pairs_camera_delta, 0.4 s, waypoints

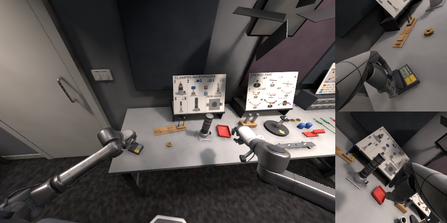R 380 143 637, 14 36 92, -14 -92 37, 7, tips 16 34 135, 17 66 135, 6 47 81, -11 44 72. L -237 218 754, 0 75 66, -38 61 -70, 10, tips 16 -28 122, 19 -61 123, 7 -48 70, -11 -46 62. Base. Camera 707, 0 -76 -66

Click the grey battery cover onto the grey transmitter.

R: position x=+0 y=+0 z=+0 grip=+1 thumb thumb_x=+0 thumb_y=+0 thumb_z=+0 index index_x=+0 index_y=+1 index_z=+0 middle middle_x=+0 middle_y=+0 middle_z=+0 ring ring_x=+0 ring_y=+0 ring_z=-1 | L: position x=-2 y=+5 z=+7 rotation rx=-0.6 ry=-0.2 rz=-2.7 grip=-10 thumb thumb_x=+0 thumb_y=-4 thumb_z=-1 index index_x=+1 index_y=+4 index_z=-2 middle middle_x=+0 middle_y=+0 middle_z=+0 ring ring_x=+0 ring_y=+0 ring_z=+0 | base forward=+0 left=+0 turn_left=+0.0
